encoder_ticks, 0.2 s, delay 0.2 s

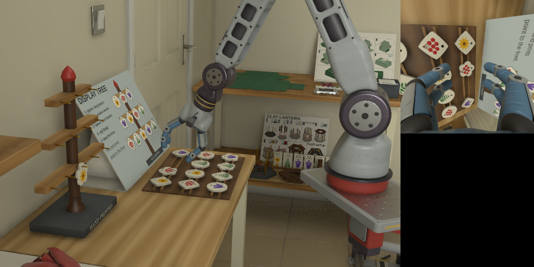R joints 36 21 134 9 -1 -12, 696 -294 102, 37 -27 -89, 75 -47 45, 63, tips 19 -39 146, 18 40 147, -18 40 146, -18 -39 146. Torso joints 385. Base. Camera 1152 1109 614, -33 -89 -30, -94 34 2
2456,2284,3568,2145,2033,1914,63,19,-39,146,18,40,147,-18,40,146,-18,-39,146,385,0,0,2048

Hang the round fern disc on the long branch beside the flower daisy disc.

2577,2338,3451,2077,2310,1863,63,19,-39,146,18,39,147,-18,40,146,-18,-40,146,385,0,0,2048
